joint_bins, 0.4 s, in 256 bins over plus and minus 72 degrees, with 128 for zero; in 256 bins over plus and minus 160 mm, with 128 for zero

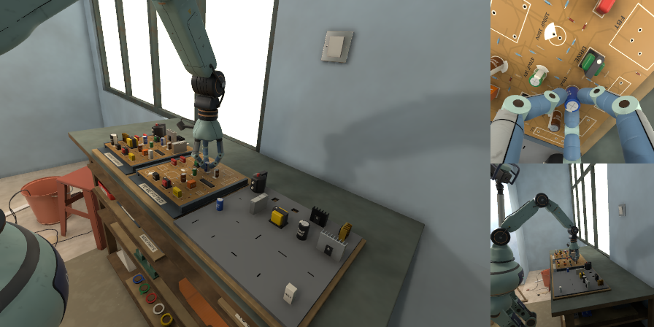R joints -15 41 94 -4 39 18, 507 140 862, 0 -1 -100, 100 0 0, 14, tips 0 -15 147, 13 8 146, -13 7 146. Torso joints 291. Base. Camera 64 -404 1197, 69 59 -42, 68 -73 9

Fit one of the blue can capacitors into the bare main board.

128 128 128 128 128 128 34 128 123 129 134 131 130 122 131 130 128 128 128 128
